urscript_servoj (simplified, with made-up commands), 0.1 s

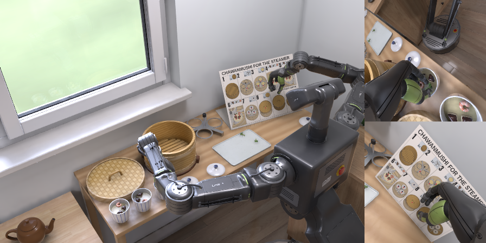R joints 111 74 -90 115 80 -79 43, 462 -327 192, -1 1 -100, 100 -1 -1, 21, tips 16 29 125, 23 65 125, 6 65 125, -10 40 66, -22 39 59. L joints 96 68 -92 87 108 -94 -93, 435 410 71, 14 34 -93, 37 86 37, 4, tips 15 -33 124, 16 -60 126, 7 -44 73, -10 -40 64, -21 -39 58. Torso joints 309. Base. Camera -560 1037 1263, 64 -49 -60, -64 -77 -5
right: servoj([1.9430, 1.2918, -1.5650, 2.0027, 1.3949, -1.3741, 0.7422])
right: rq_move(198)
right: set_thumb([0.016, 0.029, 0.125])
right: set_index([0.023, 0.065, 0.125])
right: set_middle([0.006, 0.065, 0.125])
right: set_ring([-0.010, 0.040, 0.066])
right: set_little([-0.022, 0.039, 0.059])
left: servoj([1.6703, 1.1897, -1.6094, 1.5269, 1.8767, -1.6417, -1.6190])
left: rq_move(243)
left: set_thumb([0.015, -0.033, 0.124])
left: set_index([0.016, -0.060, 0.126])
left: set_middle([0.007, -0.044, 0.073])
left: set_ring([-0.010, -0.040, 0.064])
left: set_little([-0.021, -0.039, 0.058])
set_torso([0.309])
set_base([0.000, 0.000, 0.0000])

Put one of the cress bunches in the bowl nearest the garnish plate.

right: rq_move(197)
right: set_thumb([0.015, 0.029, 0.125])
right: set_index([0.023, 0.066, 0.126])
right: set_little([-0.021, 0.039, 0.059])
left: servoj([1.6715, 1.1897, -1.6079, 1.5256, 1.8774, -1.6441, -1.6189])
left: rq_move(235)
left: set_thumb([0.015, -0.030, 0.124])
left: set_index([0.016, -0.062, 0.126])
